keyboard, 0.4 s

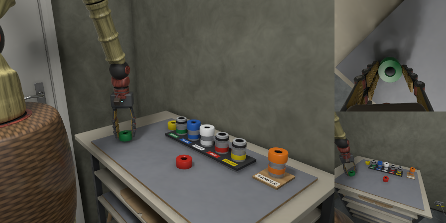R -200 459 1120, 0 100 0, 100 0 -4, 57. Base. Camera 1360, -1 31 95, 100 3 0

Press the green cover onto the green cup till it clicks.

> d81 r41 w10 x9
